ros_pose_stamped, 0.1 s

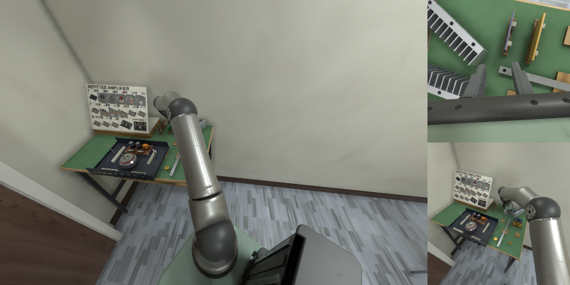R 567 -377 99, -28 -35 -90, -74 67 -3, 38. Camera -19 85 687, 43 -57 -70, -80 -60 0
pose: {position: {x: 0.5668, y: -0.3772, z: 0.0986}, orientation: {x: 0.390, y: -0.892, z: 0.106, w: 0.201}}
gripper: {position: 0.0378}

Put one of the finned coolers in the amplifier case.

pose: {position: {x: 0.5689, y: -0.4050, z: 0.0988}, orientation: {x: 0.448, y: -0.855, z: 0.139, w: 0.219}}
